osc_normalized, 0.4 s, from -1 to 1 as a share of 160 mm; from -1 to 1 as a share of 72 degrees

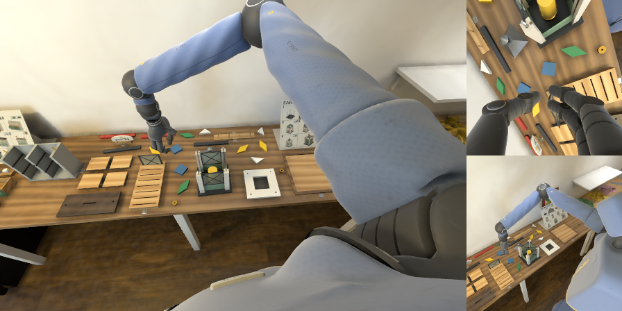R 842 -1 229, 18 -5 -98, -66 73 -16, 12, tips 0 -18 176, 15 17 178, -15 17 178. Base. Camera 130 -35 922, 58 -26 -77, -40 -91 0

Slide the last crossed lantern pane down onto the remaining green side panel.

[0.334, 0.461, -0.237, -0.093, -0.032, 0.255, 0.84, 0.000, 0.000, 0.000, 0.000, 0.000, 0.000, 0.000, 0.000, 0.000, 0.000, 0.000, 0.000]
